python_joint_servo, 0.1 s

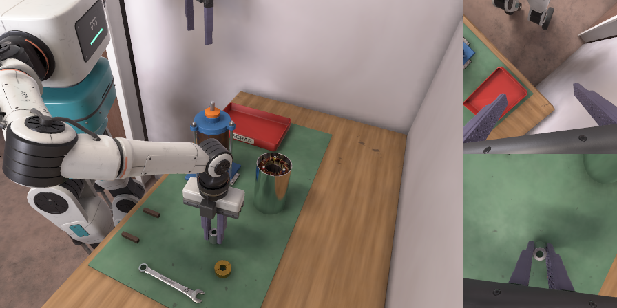R joints 98 59 -122 94 -87 65 -37, 461 -361 39, 0 0 -100, 95 -33 0, 23. L joints 135 57 -116 112 -64 93 -100, 392 274 302, 0 0 -100, -50 87 0, 128. Torso joints 386. Base. Camera 484 -860 737, 2 76 -65, 100 -1 2
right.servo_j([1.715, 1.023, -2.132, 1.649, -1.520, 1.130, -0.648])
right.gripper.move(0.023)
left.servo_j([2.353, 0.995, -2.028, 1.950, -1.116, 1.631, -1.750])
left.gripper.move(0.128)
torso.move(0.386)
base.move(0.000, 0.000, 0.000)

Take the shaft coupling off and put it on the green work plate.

right.servo_j([1.681, 1.018, -2.131, 1.627, -1.533, 1.101, -0.636])
right.gripper.move(0.040)
